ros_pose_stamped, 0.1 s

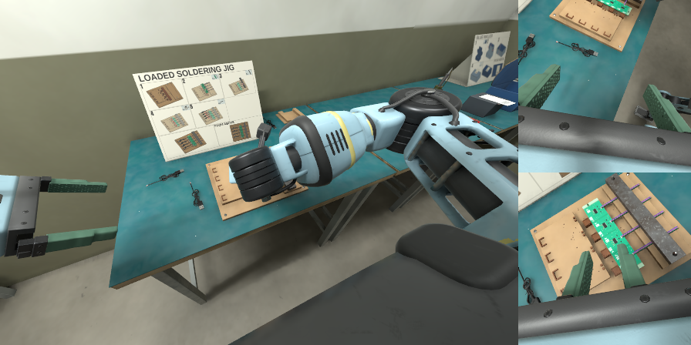R 530 -151 106, 68 -25 -69, -35 -94 0, 34. L 479 165 179, 21 -74 -64, -96 -27 0, 110. Base. Head -23 46. Camera 214 -31 448, 64 -27 -72, -38 -92 0
right_pose: {position: {x: 0.5302, y: -0.1511, z: 0.1059}, orientation: {x: 0.905, y: -0.162, z: 0.386, w: 0.069}}
right_gripper: {position: 0.0336}
left_pose: {position: {x: 0.4788, y: 0.1645, z: 0.1794}, orientation: {x: 0.722, y: -0.548, z: 0.338, w: 0.254}}
left_gripper: {position: 0.1100}
base: {forward: 0.0000, left: 0.0000, turn_left: 0.000}
head: {pan: -0.394, tilt: 0.804}

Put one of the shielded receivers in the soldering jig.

right_pose: {position: {x: 0.5324, y: -0.1659, z: 0.1043}, orientation: {x: 0.901, y: -0.186, z: 0.384, w: 0.080}}
right_gripper: {position: 0.0253}
left_pose: {position: {x: 0.4789, y: 0.1648, z: 0.1793}, orientation: {x: 0.722, y: -0.548, z: 0.338, w: 0.254}}
